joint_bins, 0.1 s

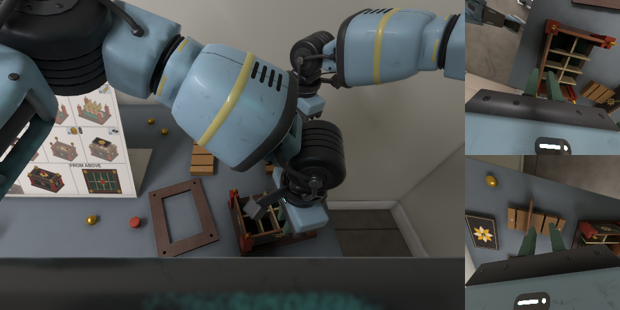R joints 114 20 -125 74 -66 67 107, 545 -163 115, -1 0 -100, -89 -45 1, 26. L joints 118 -11 -114 101 -74 61 27, 282 -108 108, 0 0 -100, 97 23 0, 17. Torso joints 515. Base. Head 0 50. Camera 93 0 541, 64 0 -76, 0 -100 0

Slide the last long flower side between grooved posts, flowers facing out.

124 118 127 112 133 131 149 61 128 128 128 128 128 128 128 40 128 128 128 128 128 128
